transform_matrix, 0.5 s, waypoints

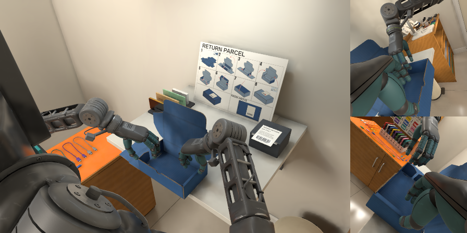R 465 -75 900, 4 6 -100, -14 99 6, 37, tips 15 21 124, 21 73 126, 4 73 125, -13 74 121. L 383 67 934, 11 -18 -98, -56 80 -21, 53, tips 15 -14 124, 21 -81 125, 4 -82 125, -12 -82 121. Base. Camera 30 -448 1525, 58 57 -58, 66 -74 -8
right matrix: -0.989 -0.140 0.043 0.465 -0.137 0.989 0.065 -0.075 -0.052 0.058 -0.997 0.900; gripper: 0.037; thumb: 0.015 0.021 0.124; index: 0.021 0.073 0.126; middle: 0.004 0.073 0.125; ring: -0.013 0.074 0.121
left matrix: -0.823 -0.557 0.113 0.383 -0.568 0.803 -0.179 0.067 0.009 -0.212 -0.977 0.934; gripper: 0.053; thumb: 0.015 -0.014 0.124; index: 0.021 -0.081 0.125; middle: 0.004 -0.082 0.125; ring: -0.012 -0.082 0.121
base: 0.000 0.000 0.000

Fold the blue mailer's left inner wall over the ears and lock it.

right matrix: -0.999 -0.042 0.012 0.461 -0.042 0.999 0.007 -0.033 -0.013 0.006 -1.000 0.910; gripper: 0.052; thumb: 0.015 0.013 0.124; index: 0.021 0.081 0.125; middle: 0.004 0.081 0.125; ring: -0.013 0.082 0.122
left matrix: -0.974 -0.217 0.060 0.397 -0.224 0.907 -0.356 0.187 0.023 -0.360 -0.933 0.934; gripper: 0.041; thumb: 0.015 -0.018 0.124; index: 0.021 -0.075 0.125; middle: 0.004 -0.075 0.125; ring: -0.012 -0.076 0.121
